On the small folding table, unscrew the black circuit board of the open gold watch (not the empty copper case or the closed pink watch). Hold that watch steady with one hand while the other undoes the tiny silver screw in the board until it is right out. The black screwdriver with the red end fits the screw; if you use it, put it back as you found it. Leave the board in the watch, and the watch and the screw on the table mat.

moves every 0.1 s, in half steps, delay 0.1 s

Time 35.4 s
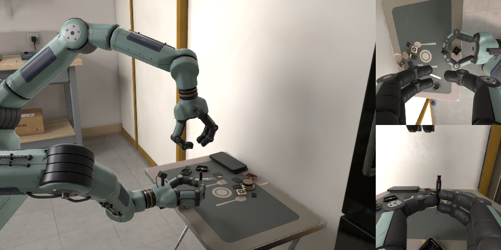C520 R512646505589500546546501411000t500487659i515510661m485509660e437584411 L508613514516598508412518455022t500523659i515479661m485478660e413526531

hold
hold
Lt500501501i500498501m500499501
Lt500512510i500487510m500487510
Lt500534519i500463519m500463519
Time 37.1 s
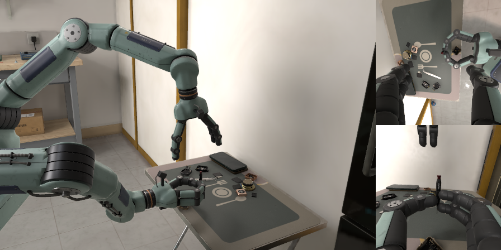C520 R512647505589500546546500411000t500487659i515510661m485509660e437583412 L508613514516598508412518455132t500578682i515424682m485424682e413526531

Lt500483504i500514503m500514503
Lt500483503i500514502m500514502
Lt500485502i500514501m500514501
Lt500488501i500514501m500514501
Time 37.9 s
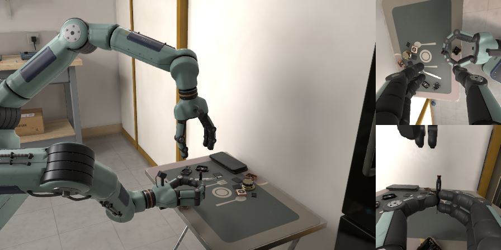C520 R512647505589500546546500411000t500487659i515510661m485509660e437583412 L508613514516598508412518455066t500547687i515458685m485458685e413526531

L507516490499518509500t500493498i500512498m500512498
L511526483496528514500t500493498i500509498m500509498
L512530482494534516500t500493498i500506498m500506498
L513530480496534514500t500493498i500505498m500505498
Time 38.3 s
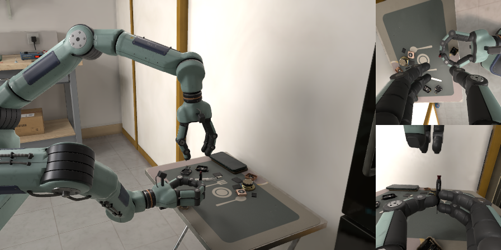C520 R512647505589500546546500411000t500487659i515510661m485509660e437583412 L509617511510599504406511468044t500538685i515472683m485472683e416531531

L513530480496534514500t500493498i500505498m500505498
L511534483497530512500t500493497i500504498m500504498
L507542490499518509500t500494497i500504498m500504498
L503546495499508504500t500494497i500504498m500504498
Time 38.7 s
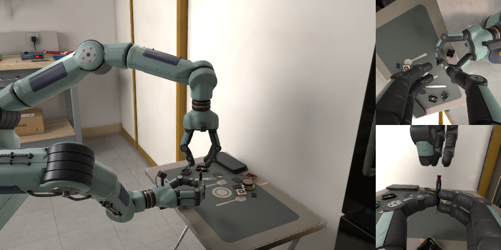C520 R512647505589500546546500411000t500487659i515510661m485509660e437583412 L511624508501600500400501490029t500529682i515477681m485477681e424543528

L501540498t500494497i500504498m500504498
L500532500t500494496
L500528500
L500524500
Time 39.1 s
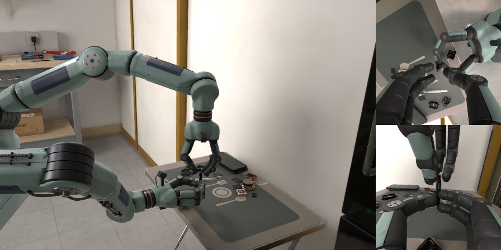C520 R512646505589500546546500411000t500487659i515510661m485509660e437583412 L512632507499600500400499492018t500521677i515481679m485481679e427547527

L500512500i500500499
hold
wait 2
L500504500
Rm500490493 L500508500
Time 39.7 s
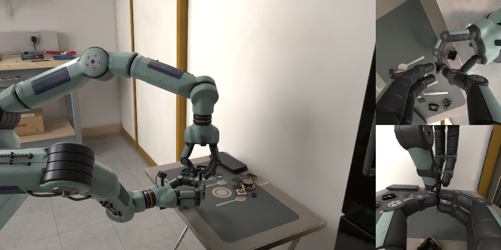C520 R512647505589500546546500411000t500487659i515510661m485509660e437584412 L512634507500600500400500492016t500520676i515481678m485481679e427548528

L500508500
L500504500
L500502500
hold
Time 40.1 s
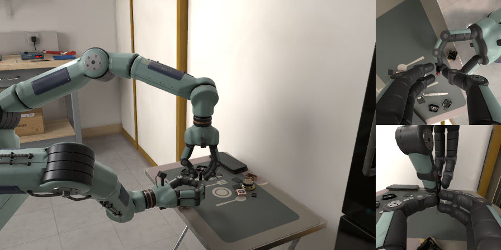C520 R512647505589500546546500411000t500487659i515510661m485509660e437584412 L512635507500600500400500492016t500520676i515481678m485481679e427549528

hold
hold
Lt500497500i500503500m500505499
Lt500496500i500504500m500507499
Li500504500
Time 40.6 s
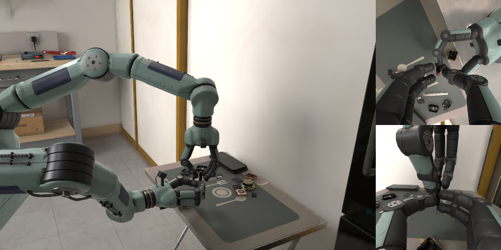C520 R512647505589500546546500411000t500487659i515510661m485509660e437583412 L512636507500600500400500492013t500519676i515483678m485484678e427549528

Lt500496500i500505500m500505500
Lt500496500i500504500m500504500
Lt500496500i500505500m500505500
Lt500501500i500505500m500504500
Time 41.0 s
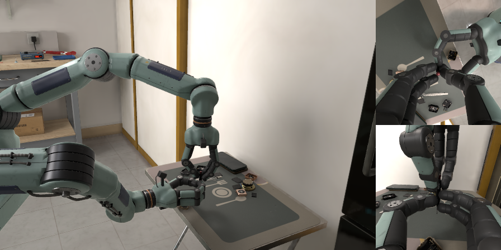C520 R512647505589500546546500411000t500487659i515510661m485509660e437583412 L512636507500600500400500492003t500514676i515488678m485490678e427549528

Li500501500
Lt500491496i500506497m500506497
Lt500480491i500512494m500512494
Lt500483493m500509495
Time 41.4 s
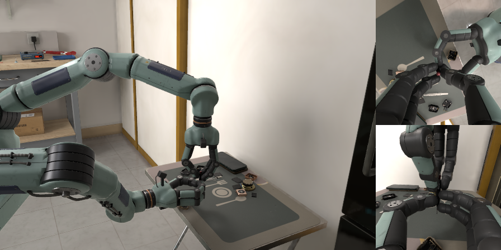C520 R512646505589500546546500411000t500487659i515510661m485509660e437583412 L512636507500600500400500492000t500513676i515490678m485496676e427549528

Lt500488495m500505498
R498500499
hold
Li500513495
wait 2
Rt500505498i500495497m500495497
Rt500501500i500499500m500499500 Lt500487494i500514494m500505497
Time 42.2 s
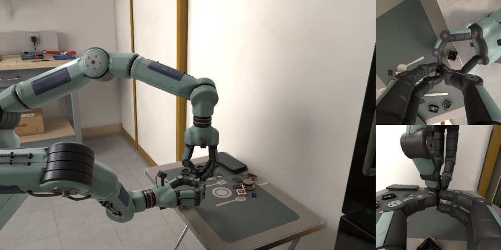C520 R512647505589500546546500411000t500487659i515510661m485509660e437583412 L512636507500600500400500492000t500511675i515489678m485499675e427549528

Rt500499500i500501500m500501500 Lm500506497
Lt500486494
Rt500498500i500501500m500502500 Li500515493
Ri500502500m500502500 Lt500486493i500516493m500506497
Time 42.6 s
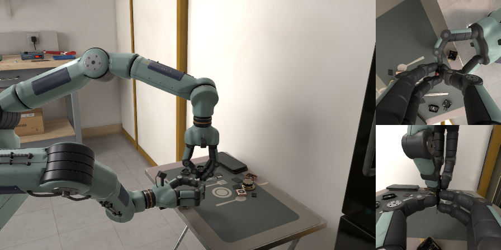C520 R512647505589500546546500411002t500486660i515511661m485510660e437583412 L512636507500600500400500492000t500510675i515489678m485499675e427549528

Rt500495500i500505500m500505500 Lt500485493m500507497
Rt500491500i500509500m500509500 Li500517493
Rt500492499i500508499m500509500 Li500517492m500508496
Rt500497499 Lt500484493i500518492
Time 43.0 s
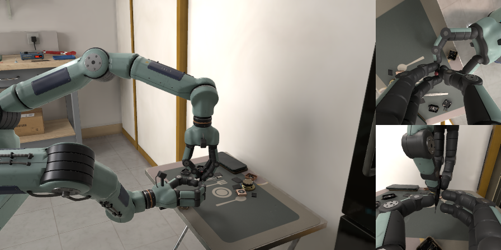C520 R512647505589500546546500411015t500479660i515517661m485516660e437583412 L512636507500600500400500492000t500510675i515489678m485499675e427549528

Lt500484492i500519491m500509496
Lt500483492
Li500520490m500510495
Lt500482491
Li500521490
Lt500481490m500510494
Li500522490m500511494
R497500498 Lt500480490i500522489
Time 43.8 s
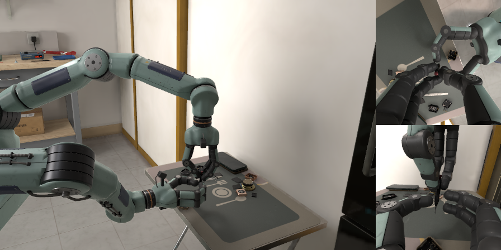C520 R512647505589500546546500411020t500478659i515521660m485521660e437584412 L512636507500600500400500492000t500510675i515489678m485500675e427549528

R491498496 Li500523489m500511494
R482498491500502500500 Lt500479489m500512494
R476498489e499496490
R468500483e499494487
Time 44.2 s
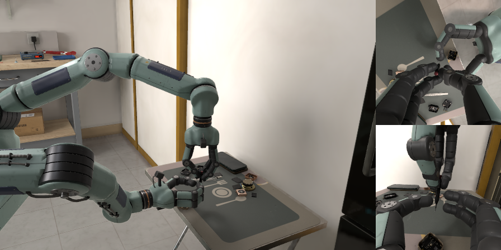C520 R509646504589500546546500411020t500478659i515521660m485521660e437583410 L512636507500600500400500492000t500509675i515489678m485500675e427549528

R460500478
R465500481
R484498492
R497500498 Li500524488
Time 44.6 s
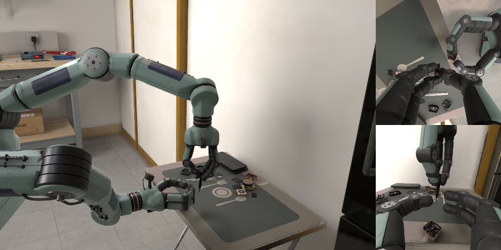C520 R502646500589500546546500411020t500478659i515521660m485521660e436583407 L512636507500600500400500492000t500509675i515489678m485500675e427549528

hold
hold
Rt500503505i500495502m500495502
Ri500510504m500500503
Rm500502503
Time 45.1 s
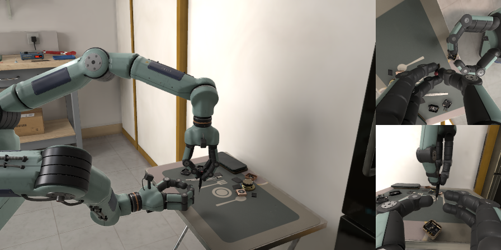C520 R502646500589500546546500411019t500478660i515520661m485520661e436583406 L512636507500600500400500492000t500509675i515489678m485500675e427549528

Rt500501502i500511504m500505503
Ri500507503m500504503
Rt500500501i500505503m500503503
Rt500500501i500505503m500503503
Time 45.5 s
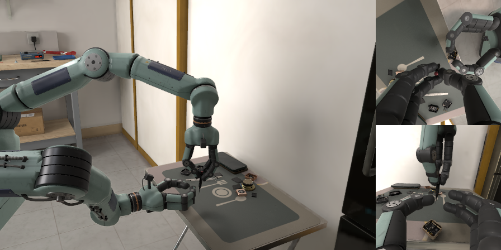C520 R502646500589500546546500411024t500480664i515531666m485523665e436583406 L512636507500600500400500492000t500509675i515489678m485500675e427549528

Ri500504503m500503503
Ri500504503m500503503
Ri500504503m500503503
Rt500500499i500504502m500503502
Ri500504502m500503502
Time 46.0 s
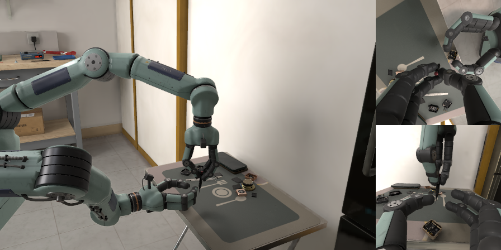C520 R502646500589500546546500411030t500480665i515538670m485528670e436583406 L512636507500600500400500492000t500509675i515489678m485500675e427549528

Ri500504502m500503503 L500494500499500497500
Rt500498503i500504502m500503502 L498466499503500492500
Rt500496506i500504502m500503502 L494438498505500489500
R494500501494508506500i500504502m500504502 L482440495503500485500
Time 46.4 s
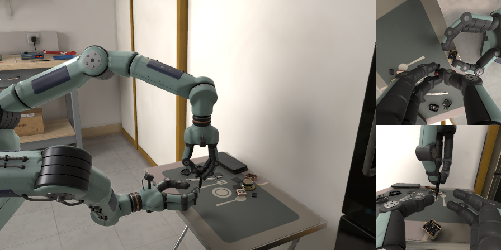C520 R502647500589500546546500411035t500480666i515543673m485532673e436583406 L512633507502600501400502492000t500509675i515489678m485500675e426546528

R489500502489518509500t500495505i500504502 L470464494498500482500
R485500504488522511500t500494505i500504502m500503502 L459482489495502479500
R484502502488522511500t500494504i500504501m500503502 L454498486493502481500
R486502503487522513500t500495503i500504501m500503502 L451512487492500483500
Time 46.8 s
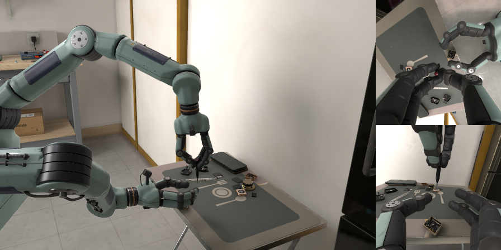C520 R500647500593507536537496407045t500473673i515548676m485535675e436582409 L506624506515599500401515492000t500509675i515489678m485500675e416530533

R486502503486524514500t500497502i500504501m500503502 L463512490492500487500
R483500503486528514500i500503502m500503502 L482504495
R483502503483530515500i500503502
R483502503483530515500i500502501
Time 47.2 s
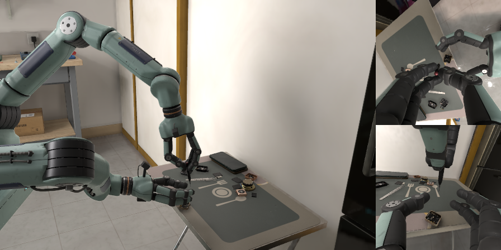C520 R497647500596519518521490403055t500468676i515553677m485540678e436581416 L499626503524597496403524492000t500509675i515489678m485500675e408522538

R483502503483530515500
R483504503484528516500
R499518509487522513500
R520536516493516507500
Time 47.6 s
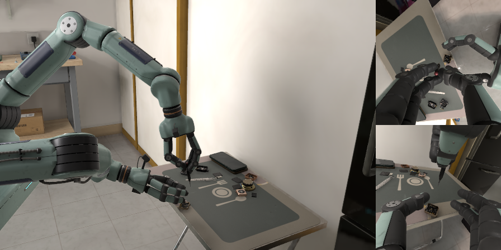C520 R494649500595531495502479402057t500468676i515554678m485541678e436582427 L499626503524597496403524492000t500509675i515489678m485500675e408522538

R524536514496508502500
R513516506499502502500 Li500525487
hold
R498500499
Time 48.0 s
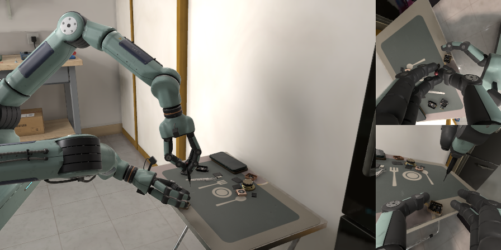C520 R497654502593534487496475403057t500468676i515554678m485541678e435587434 L499626503524597496403523492000t500509675i515489678m485500675e408522538

hold
R500504500
R500510500
R500516500
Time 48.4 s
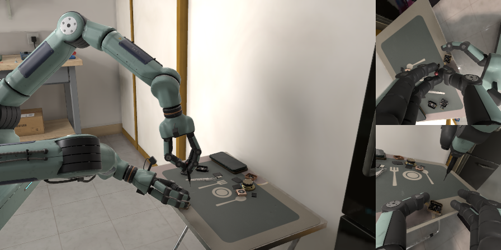C520 R497655502593534487496475403057t500468676i515554678m485541678e435587434 L499626503524597496403523492000t500509675i515489678m485500675e408522538

R500518500
R500518500
R500518500
R500512500501500498500
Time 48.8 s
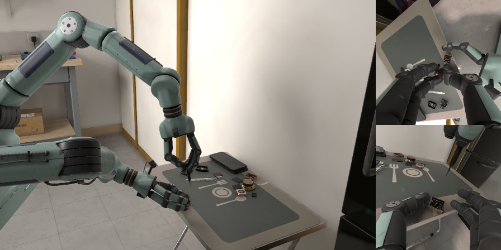C520 R497658502593534487496475403057t500468676i515554678m485541678e435589434 L499626503524597496403523492000t500509675i515489678m485500675e408522538

hold
Rt500499500
hold
Rt500498501
hold
Rt500497501
hold
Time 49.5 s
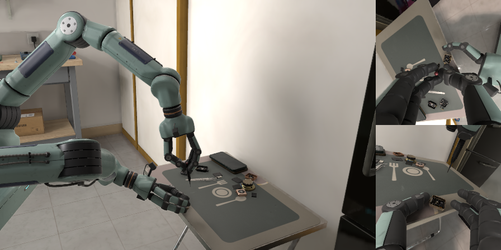C520 R497660502593534488496476403056t500468677i515554678m485541678e435590435 L499626503524597496403523492000t500509675i515489678m485500675e408522538

hold
Rt500498500m500489500
Rt500501500m500492502
Rt500503500m500492502
Rt500505500m500491501
Rt500505500m500489500 Lt500480490
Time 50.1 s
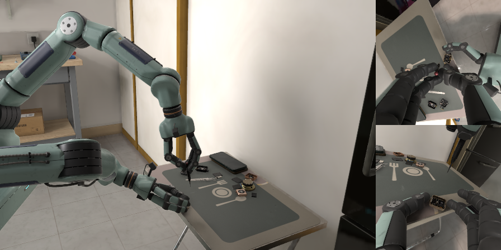C520 R497660502593534488496476403051t500470677i515554678m485532680e435590435 L499626503524597496403523492000t500509675i515489678m485500675e408522538

Rm500488499
Rt500501500m500488499
Rt500499499m500487498
Rt500498499
Rt500498498
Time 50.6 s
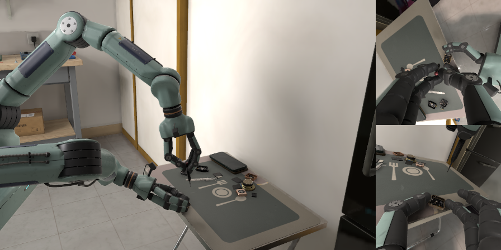C520 R497660502593534487496475403047t500471677i515554678m485527681e435590435 L499626503524597496403524492000t500510675i515489678m485500675e408522538

hold
Rt500501499
hold
hold
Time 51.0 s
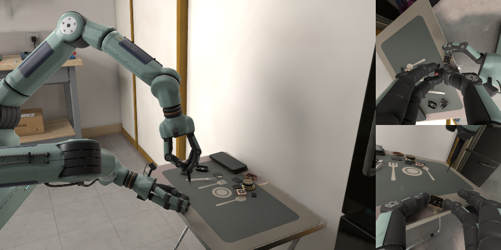C520 R497660502593534487496475403049t500468676i515554678m485523681e435590435 L499626503524597496403523492000t500510675i515489678m485500675e408522538

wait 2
L501518503504500515500
L502538504506500531500
L503552502507500533500
L501550503505502528500
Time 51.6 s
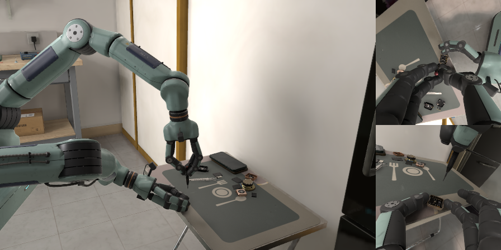C520 R497660502593534488496475403049t500467676i515554678m485523681e435590435 L499631504510599498401510492000t500510675i515489678m485500675e413527535

Rt500505502 L502542501503502517500i500526486
Rt500508502 L503536502
Rt500510502 L503528499
Rt500511500 L503522499
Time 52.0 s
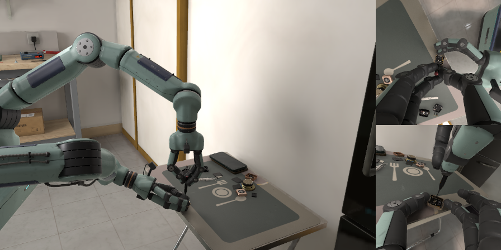C520 R497660502593534488496475403048t500468678i515554678m485523681e435590435 L499639504500600500400500493000t500510675i515489678m485500675e421537531

Rt500511498 L503514499
R501502498t500511495 L502504501
hold
hold
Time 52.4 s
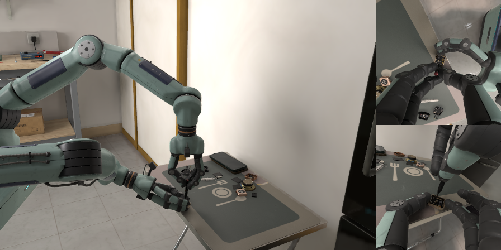C520 R497660502593534488496476403046t500472678i515554678m485526682e435590435 L500642504500600500400500493000t500510675i515489678m485500675e422539531

hold
hold
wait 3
R501502498 L501500498500536500500e504508512
L504500498500572500500
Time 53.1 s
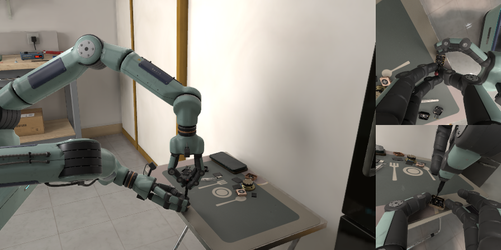C520 R497660502593534488496475403045t500472677i515554678m485526682e435590435 L500642504500600500400500493000t500510675i515489678m485500675e422539531

L506500499500588500500
L505500496500590500500
L503500495500590500500e508514517
L503500495502590501500
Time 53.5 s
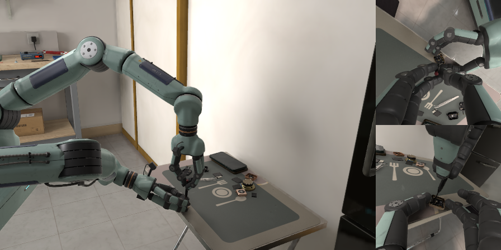C520 R497660502593534488496475403045t500472677i515554678m485526682e435590435 L501642504501600500413500549000t500510675i515489678m485500675e423541534

L502500494502588501500
L502500494500588500500
L501500496500588500500
L499500494500590500500
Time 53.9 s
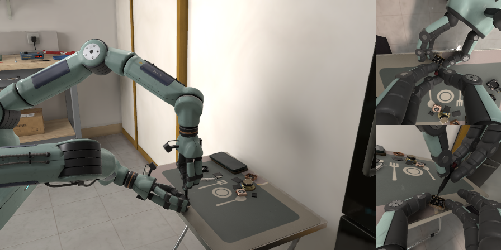C520 R497660502593534488496475403045t500472677i515554678m485526682e435590435 L501642503500600500461500592000t500510675i515489678m485500675e424544537

L497500493500590500500e504510515
L498500496500590500500
L498500496500590500500
L496500495502590501500
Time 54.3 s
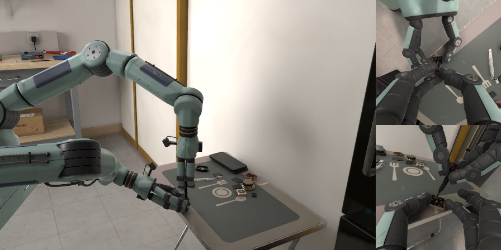C520 R497660502593534488496475403045t500472677i515554678m485527682e435590435 L501642502501600500526500597000t500510675i515489678m485500675e425546539

L496500495502592501500e505516518
L495500497500594500500e509530537
L494502498499592502500e507536543
L496500499500590500500e506528531
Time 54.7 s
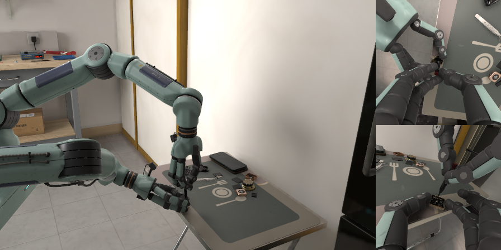C520 R497660502593534488496475403045t500472677i515554678m485527682e435590435 L500642501500600501581499559000t500510675i515489678m485500675e426549544

L496500499500588500500
L494500501500562500500e502508511
L498498499500526500500
L500500500500506500500
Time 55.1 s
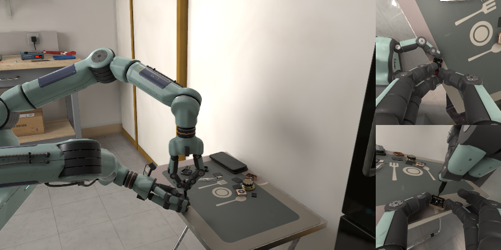C520 R497660502593534488496475403045t500473677i515554678m485527682e435590435 L499642501500600500600500505000t500510675i515489678m485500675e427553548

hold
hold
hold
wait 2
R500500500 L506502494504500508500
